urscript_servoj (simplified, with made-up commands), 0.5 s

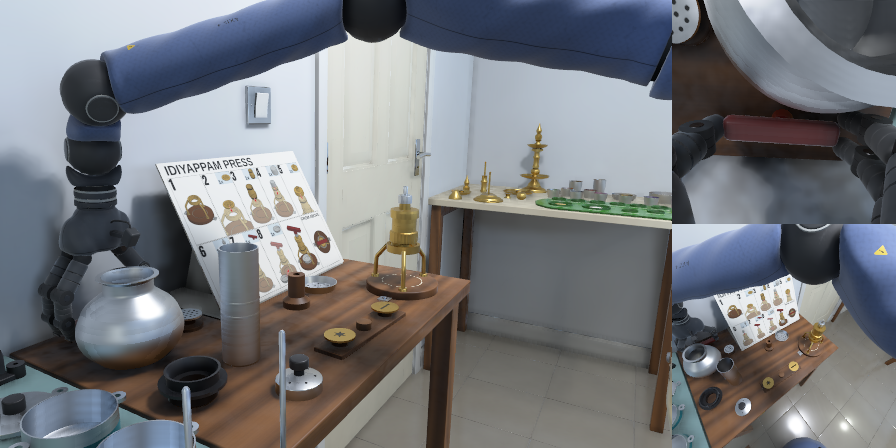R joints 105 -7 -126 59 -61 28 66, 940 156 36, 6 0 -100, -7 100 0, 104, tips 0 -66 177, 15 60 179, -15 61 178. Torso joints 626. Base. Camera 183 575 355, 56 -80 -21, -82 -58 1
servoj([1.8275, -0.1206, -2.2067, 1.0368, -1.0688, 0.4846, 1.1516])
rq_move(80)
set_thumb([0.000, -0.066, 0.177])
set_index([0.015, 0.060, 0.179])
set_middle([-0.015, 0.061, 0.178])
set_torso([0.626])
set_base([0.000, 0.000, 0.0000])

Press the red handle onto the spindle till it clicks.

servoj([1.8769, -0.1092, -2.1968, 1.0663, -1.0858, 0.5116, 1.1574])
rq_move(110)
set_thumb([0.000, -0.020, 0.170])
set_index([0.015, 0.027, 0.174])
set_middle([-0.015, 0.025, 0.174])
set_base([0.000, 0.000, 0.0002])
